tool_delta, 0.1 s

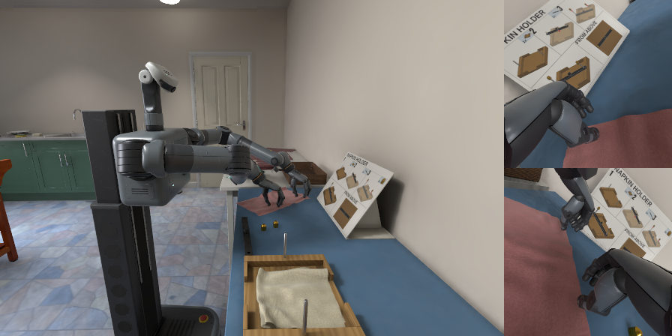R 103 461 1112, 9 100 -1, 100 -9 -1, 27, tips 17 25 123, 25 69 125, 6 69 125, -15 69 121. L 258 462 1227, 9 99 -5, -87 10 49, 29, tips 17 -24 124, 26 -69 124, 6 -69 124, -15 -70 121. Base. Camera 502, 0 25 97, 100 0 0

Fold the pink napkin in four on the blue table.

R493514504498500510499t500500500i500500500m500500500r500500500 L511489503502501504499t500500500i500501500m500500500r500500500 B500500500
